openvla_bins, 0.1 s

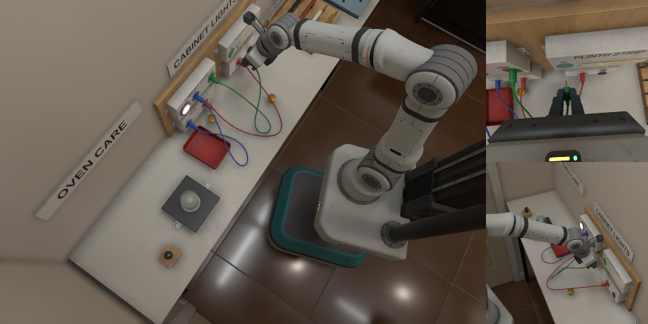R 13 -316 1028, -42 5 90, 55 -78 30, 13. Base. Camera 1036, 6 -31 -95

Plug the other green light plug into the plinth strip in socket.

125 125 129 128 128 128 0 128 128 128
